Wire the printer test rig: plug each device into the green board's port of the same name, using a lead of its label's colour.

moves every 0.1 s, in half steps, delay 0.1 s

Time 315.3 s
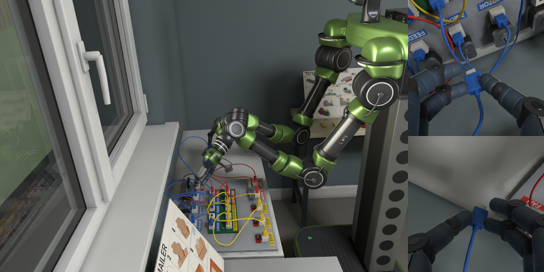C526 R495682597454588514536533412014t500488645i512523646m488515645e596678610 L482679523448585496460472413014t500512645i512477646m488485644e592681530

R502498499
hold
hold
hold
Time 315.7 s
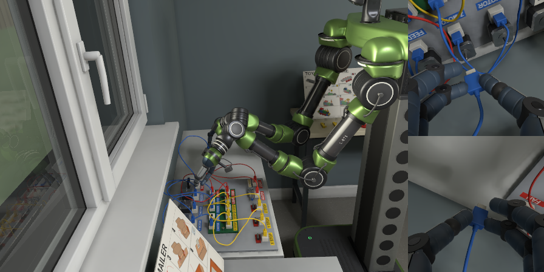C526 R495682597454588514535532412014t500488645i512523646m488515645e596678610 L482679523448585496460471413014t500512645i512477646m488485644e592681530

hold
R501500504 L503498503
hold
hold
hold
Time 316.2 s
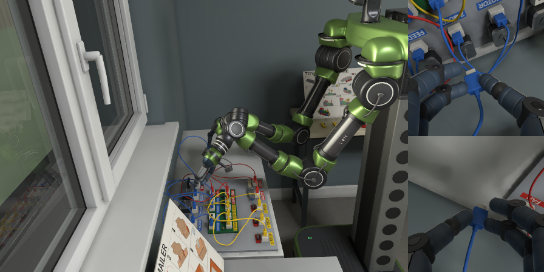C526 R495682597454588514536532412014t500488645i512523646m488515645e596678610 L482679524448585496460471413014t500512645i512477646m488485644e592681530

hold
R502498501501500502500 B500504500
B500516500
B499532500
B498545500
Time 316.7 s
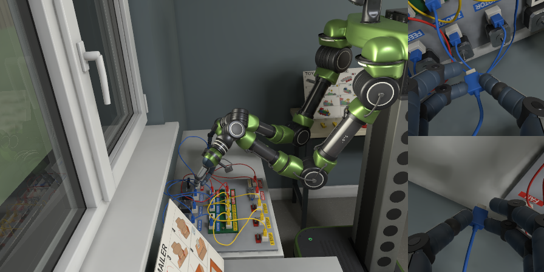C526 R495682593453587513535532412014t500488645i512523646m488515645e596678604 L482679519448585495460471413014t500512645i512477646m488485644e592681524

B498553501
B498553501
B499546501
B499533500
